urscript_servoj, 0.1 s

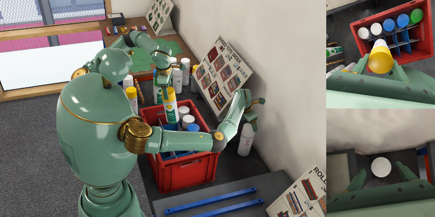R joints 87 35 -67 66 88 -98 -107, 700 -317 228, 39 -11 -91, -28 -96 0, 86. L joints 127 6 -81 102 -109 115 11, 374 -52 408, 14 -6 -99, -75 -66 -7, 63. Torso joints 270. Base. Camera -332 -957 1264, 46 61 -64, 80 -59 1
servoj([1.5267, 0.6128, -1.1655, 1.1469, 1.5311, -1.7157, -1.8673]) # right
rq_move(55) # right
servoj([2.2108, 0.1042, -1.4058, 1.7746, -1.8964, 2.0046, 0.1995]) # left
rq_move(109) # left
set_torso([0.270])
set_base([0.000, 0.000, 0.0000])

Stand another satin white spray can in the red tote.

servoj([1.4795, 0.6104, -1.1745, 1.1458, 1.4703, -1.6492, -1.8821]) # right
servoj([2.1494, 0.1064, -1.4361, 1.8339, -1.9357, 1.9551, 0.2640]) # left
rq_move(132) # left
set_base([0.000, 0.000, -0.0002])
